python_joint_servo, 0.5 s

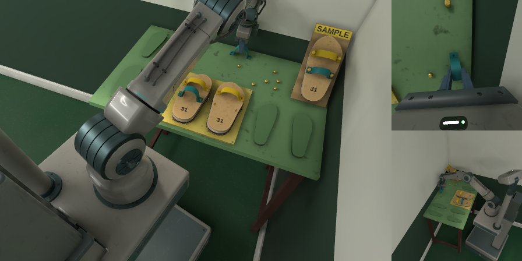R joints 9 60 21 59 -20 57 -93, 758 14 40, 12 3 -99, 96 24 12, 21. Torso joints 479. Base. Camera -94 -294 700, 50 29 -82, 55 -84 3
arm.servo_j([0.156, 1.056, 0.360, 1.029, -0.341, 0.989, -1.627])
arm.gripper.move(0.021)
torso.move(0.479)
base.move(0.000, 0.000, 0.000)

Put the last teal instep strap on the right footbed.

arm.servo_j([0.207, 0.914, 0.372, 1.226, -0.329, 0.938, -1.619])
arm.gripper.move(0.013)
